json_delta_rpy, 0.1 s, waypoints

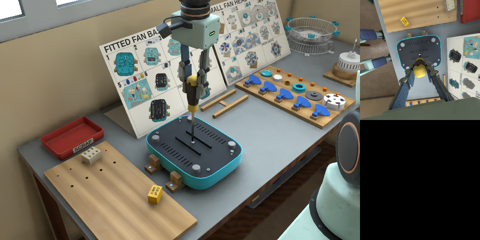R 478 -89 1024, 1 0 -100, 100 6 1, 31. Base. Camera -25 461 1469, 57 -57 -59, -71 -70 -1

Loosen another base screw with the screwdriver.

{"arm": {"position": {"x": -1.2, "y": 1.3, "z": 0.4}, "rotation": {"roll": 0.0, "pitch": 0.0, "yaw": -53.8}, "grip": 0.16}, "base": {"forward": 0.3, "left": -0.3, "turn_left": 0.0}}
